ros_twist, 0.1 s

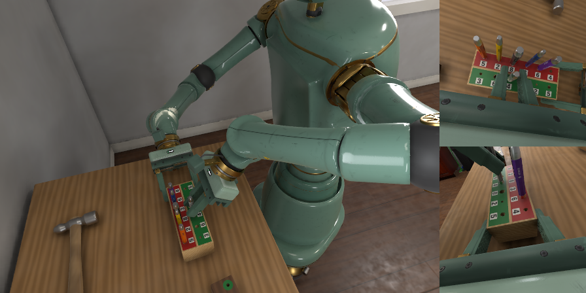R 534 202 33, -4 92 -39, 100 4 0, 70. L 521 292 90, 63 2 -78, 4 -100 0, 17. Camera 540 654 620, -17 -69 -70, -96 28 -4

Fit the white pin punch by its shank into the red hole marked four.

right_twist: {linear: {x: 0.000, y: 0.000, z: 0.000}, angular: {x: 0.00, y: 0.00, z: 0.00}}
right_gripper: {position: 0.060}
left_twist: {linear: {x: -0.004, y: -0.002, z: 0.001}, angular: {x: 0.00, y: 0.00, z: 0.00}}
left_gripper: {position: 0.000}
